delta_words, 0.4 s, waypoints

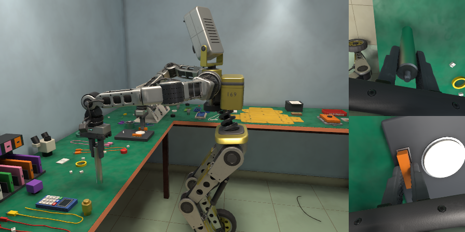R -206 493 1564, 0 100 0, -21 0 -98, 13. L -300 395 916, 0 100 0, -93 0 37, 24. Base. Camera 540, 0 26 97, 100 1 0

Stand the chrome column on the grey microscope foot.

R left 1 down 6 close 13 L up 1 close 23 B500500500
